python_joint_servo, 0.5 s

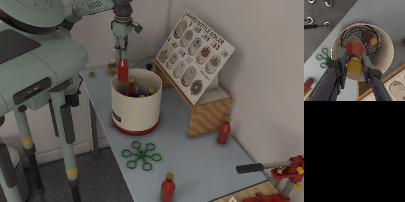R joints -53 114 45 114 45 115 -5, 506 -70 1127, 0 0 -100, 97 23 0, 26. Torso joints 609. Base. Camera -390 -830 1810, 65 43 -63, 59 -81 6
arm.servo_j([-0.922, 1.991, 0.778, 1.992, 0.785, 2.009, -0.090])
arm.gripper.move(0.026)
torso.move(0.609)
base.move(0.000, 0.000, 0.000)

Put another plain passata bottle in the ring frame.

arm.servo_j([-0.944, 1.980, 0.793, 1.990, 0.806, 2.011, -0.081])
arm.gripper.move(0.017)
torso.move(0.610)
